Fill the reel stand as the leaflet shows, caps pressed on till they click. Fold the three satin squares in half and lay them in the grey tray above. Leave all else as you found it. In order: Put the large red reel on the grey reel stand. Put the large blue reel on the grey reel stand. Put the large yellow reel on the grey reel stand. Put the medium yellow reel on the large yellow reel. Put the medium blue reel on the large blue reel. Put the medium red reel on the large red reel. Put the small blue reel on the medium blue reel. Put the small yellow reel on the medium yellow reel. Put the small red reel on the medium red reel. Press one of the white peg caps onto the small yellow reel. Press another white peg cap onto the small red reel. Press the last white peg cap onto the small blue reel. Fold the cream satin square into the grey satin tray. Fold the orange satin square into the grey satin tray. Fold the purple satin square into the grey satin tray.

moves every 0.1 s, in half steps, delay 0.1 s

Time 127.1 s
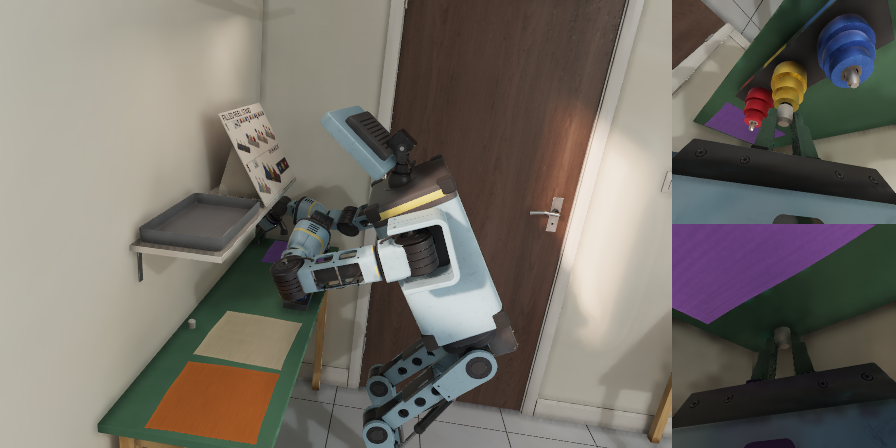C519 R432705751451584523457500410021e531660709 L488681641479588543411500455021e483647544

L500492498
L500494498
L498496498
hold
hold
L500500500500500500500
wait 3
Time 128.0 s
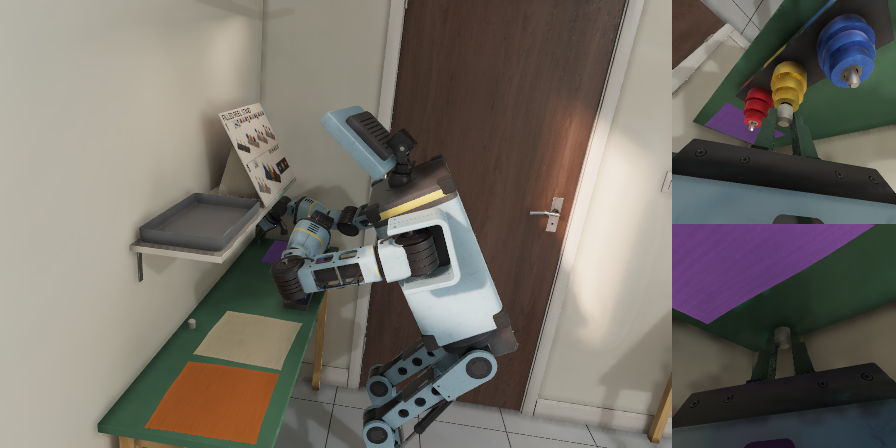C519 R432705750451584523457500410021e531660709 L488681641478588543411500455021e483648544

R505494495 L500500500500500500527
R514486488 L500498500
R521480481 L500488498
R528476474 L499474496
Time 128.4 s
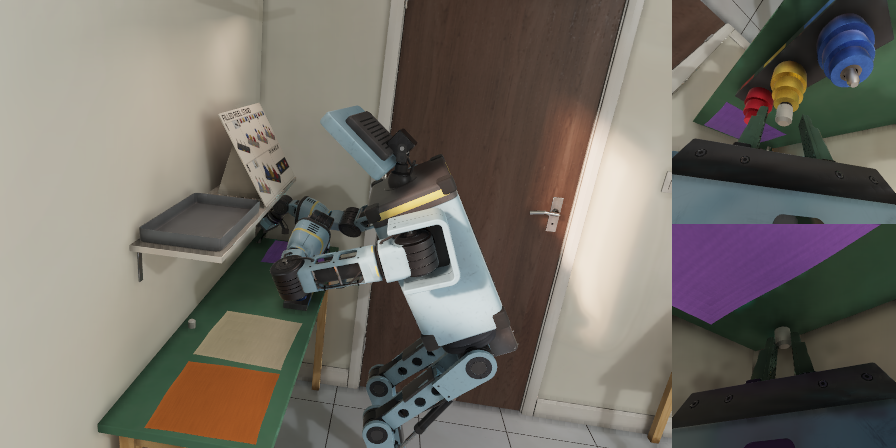C519 R434703749451584523457500410021e533661710 L488681641478588543411500455048e483647544

R533472461500496500500 L499462496502498500500
R533474449500492500500 L499456494
R529480435500486500500 L489460481500496500500
R525488423500480498500 L475474467500490500500
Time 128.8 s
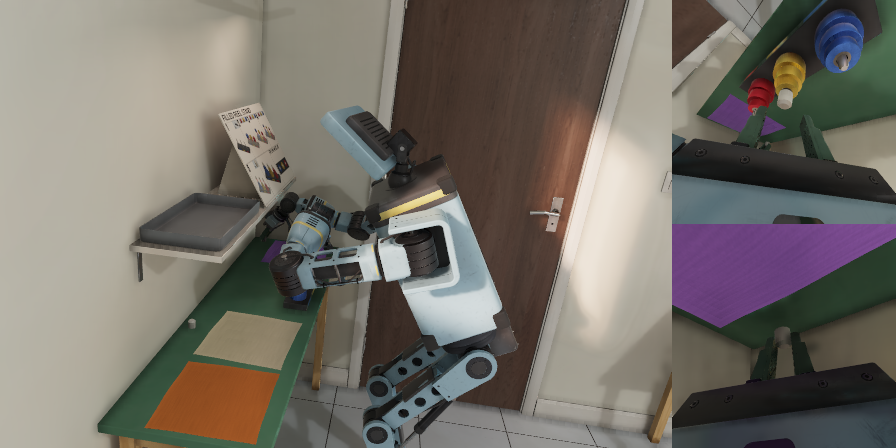C519 R441696737449584521462500407021e544666713 L487671639478587543411500454048e482643543

R522490416498476498500 L460494451500486500500
R522492414498474500500 L448510437500482502500
R522492414500474500500 L443516432502480502500e500508431
R522492416500474500500 L444518434502480500500e502504431
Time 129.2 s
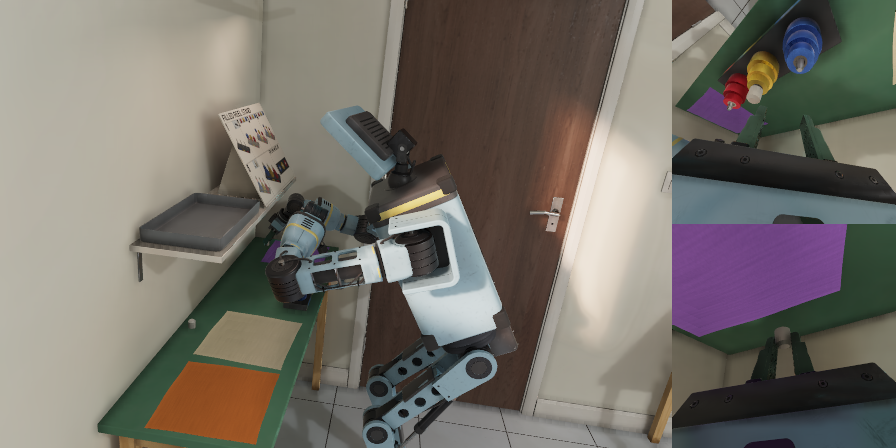C519 R446694719447584511480500402021e550670713 L477672627472587541418500443048e481644530

R522490418500476500500 L444520434500480500500
R526486419500476498500 L444520434500480500500
R533478422500472498500 L444522434500480502500
R538468430500470500500 L446526433500478502500
